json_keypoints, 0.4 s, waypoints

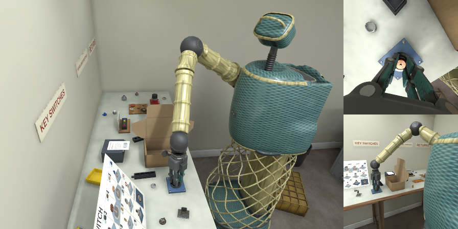R 602 305 43, 0 0 -100, -86 -52 0, 21. Base. Camera 806 1048 850, -18 -85 -50, -98 18 5
{"arm": {"points": [602.6, 305.0, 162.8, 619.6, 315.7, 42.8, 584.5, 294.5, 42.9]}, "base": [0.0, 0.0, 0.000]}

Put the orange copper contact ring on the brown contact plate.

{"arm": {"points": [601.6, 305.0, 162.3, 626.1, 319.7, 42.4, 578.3, 290.4, 42.2]}, "base": [-0.1, 0.0, 0.000]}
